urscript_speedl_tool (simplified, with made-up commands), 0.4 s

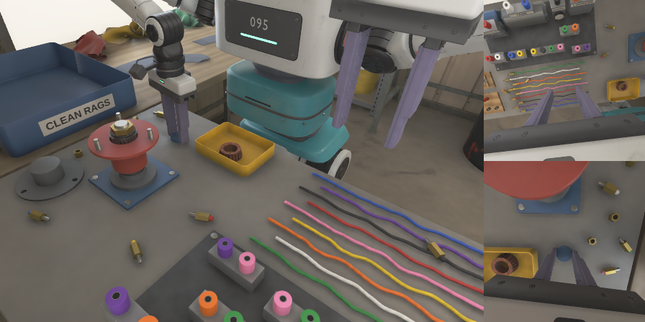R -153 459 689, 0 100 0, -70 0 72, 39. L 157 208 338, 0 100 0, -78 0 63, 56. Base. Camera 1326, 1 62 79, 100 -2 0

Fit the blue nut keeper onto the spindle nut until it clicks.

right: speedl(in_tool([0.007, -0.002, -0.157, 0.00, 0.00, -0.02]), a=5)
right: rq_move(255)
left: speedl(in_tool([0.000, 0.000, 0.000, 0.00, 0.00, 0.00]), a=5)
left: rq_move(143)
set_base([0.000, 0.000, 0.000])
